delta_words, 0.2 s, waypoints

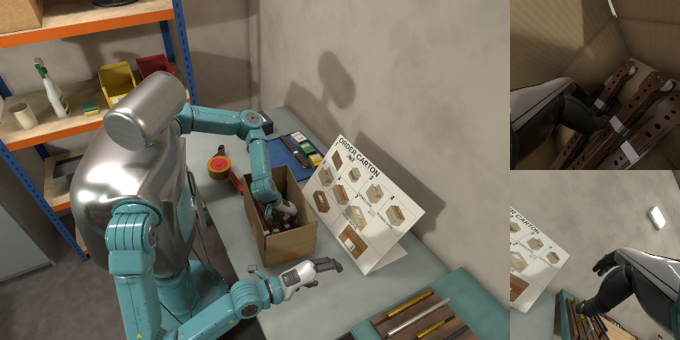R 169 785 409, 76 61 24, 59 -80 14, 70, tips 15 4 125, 21 89 125, 4 90 125. L 87 990 721, -15 99 -5, -95 -16 -27, 17, tips 22 -32 123, 15 -66 125, 3 -62 124. Base. Camera 1795, -1 70 72, 100 2 0

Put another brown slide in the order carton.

R right 0 tipaway 0 open 1i500500500m500501501 L near 1 tipaway 0 open 6t499504500i499497500m500497500 B500500500
